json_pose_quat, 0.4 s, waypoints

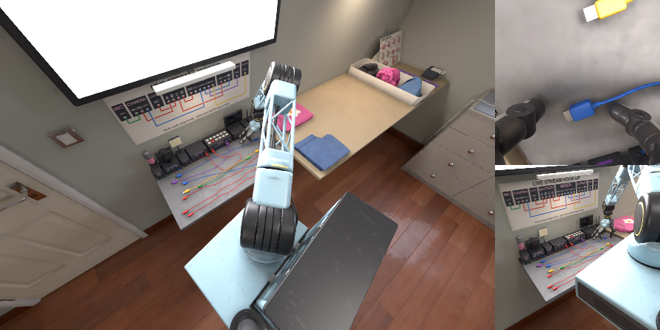R 597 -580 24, -1 0 -100, 56 83 0, 72, tips 0 -49 176, 30 124 157, 0 47 178, -30 123 158. Base. Camera -9 150 994, 41 -42 -81, -72 -69 0
{"arm": {"position": [0.597, -0.580, 0.024], "rotation": [0.004, -0.293, -0.956, -0.001], "gripper": 0.072, "thumb": [0.000, -0.049, 0.176], "index": [0.030, 0.124, 0.157], "middle": [0.000, 0.047, 0.178], "ring": [-0.030, 0.123, 0.158]}, "base": [0.000, 0.000, 0.000]}

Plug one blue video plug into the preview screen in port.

{"arm": {"position": [0.595, -0.576, 0.014], "rotation": [0.005, -0.293, -0.956, 0.001], "gripper": 0.066, "thumb": [0.000, -0.044, 0.169], "middle": [0.000, 0.042, 0.171], "ring": [-0.030, 0.125, 0.157]}, "base": [0.000, 0.000, 0.001]}
